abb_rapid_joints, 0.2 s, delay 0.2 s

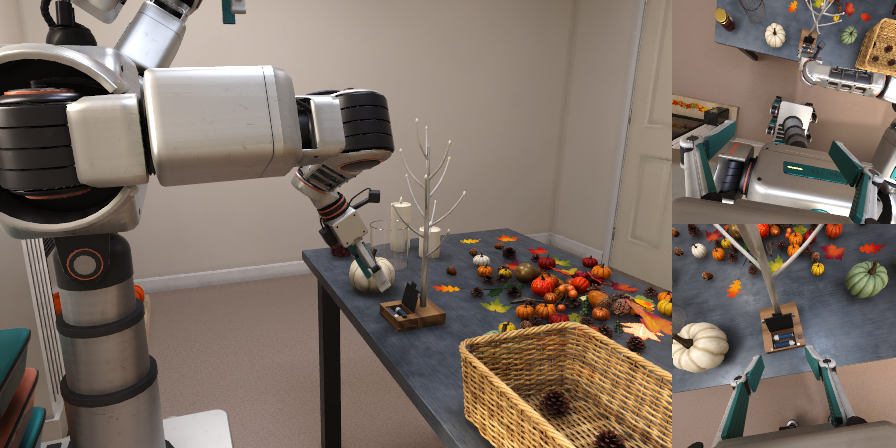R joints 92 -1 -111 90 -145 84 -104, 576 65 120, 50 2 -86, 3 -100 0, 70. L joints 148 28 -87 92 -96 150 -164, 310 145 652, 0 0 -100, 0 -100 0, 144. Torso joints 305. Camera 183 -908 528, 29 92 -27, 95 -30 -1
T_ROB_R: MoveAbsJ [92.0,-1.1,-111.3,90.0,-145.0,84.2,-103.9], vmax, fine, tool0;
T_ROB_R: g_MoveTo 70.1;
T_ROB_L: MoveAbsJ [148.1,28.2,-86.7,91.9,-96.2,150.2,-163.8], vmax, fine, tool0;
T_ROB_L: g_MoveTo 144.0;
Set_torso [305.5];

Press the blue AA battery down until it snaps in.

T_ROB_R: MoveAbsJ [92.7,-1.2,-111.1,90.9,-144.4,85.3,-103.9], vmax, fine, tool0;
